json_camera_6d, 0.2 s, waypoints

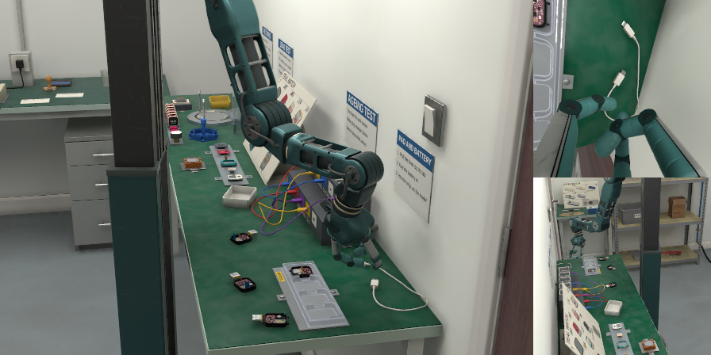R 220 178 1505, 42 73 54, 91 -33 -26, 22, tips 0 -18 147, -18 -11 98, -15 9 152. Base. Camera 775, 1 -94 -35
{"arm": {"position": [0.220, 0.178, 1.505], "rotation": [0.005, -0.600, 0.800, 0.907, -0.335, -0.256], "gripper": 0.022, "thumb": [0.000, -0.018, 0.147], "index": [-0.018, -0.011, 0.098], "middle": [-0.015, 0.009, 0.152]}, "base": [0.000, 0.000, 0.000]}

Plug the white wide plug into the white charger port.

{"arm": {"position": [0.219, 0.185, 1.512], "rotation": [-0.070, -0.575, 0.815, 0.928, -0.337, -0.159], "gripper": 0.022, "thumb": [0.000, -0.019, 0.146], "index": [-0.019, -0.011, 0.099], "middle": [-0.015, 0.009, 0.152]}, "base": [0.000, 0.000, 0.000]}
